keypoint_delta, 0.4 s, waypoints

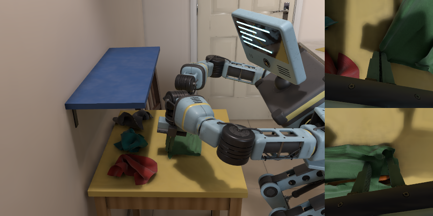R 72 697 1237, -1 100 -1, 6 1 100, 31. L -6 682 1048, -18 98 0, 98 18 -6, 2. Base. Camera 715, -2 44 90, 100 5 0

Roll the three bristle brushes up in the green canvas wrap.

R500504500500499500500499500 L500500500504501500495499500 B500500500
